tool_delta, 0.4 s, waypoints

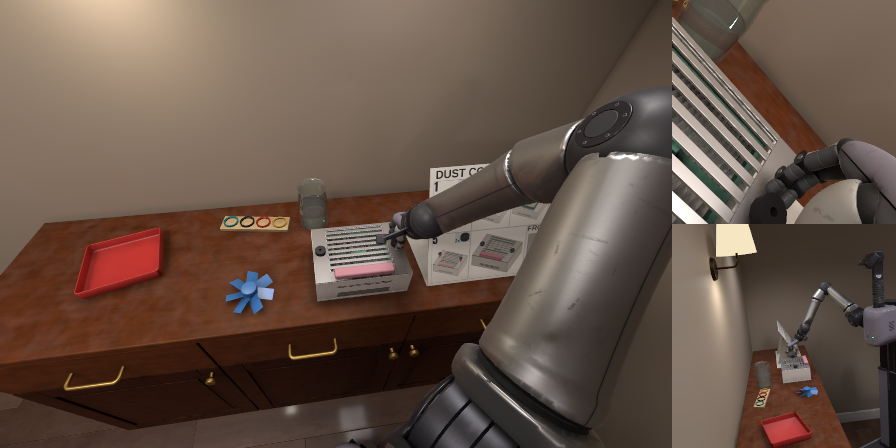R 151 528 453, 0 100 1, -5 -1 100, 24, tips 13 21 105, 20 57 106, 5 57 105, -9 36 47. Base. Head -33 46. Camera 1486, 0 72 70, 100 0 0

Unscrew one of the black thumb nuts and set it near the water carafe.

R500500500500500586510t500495500i500505500m500505500r501498506 B500500500
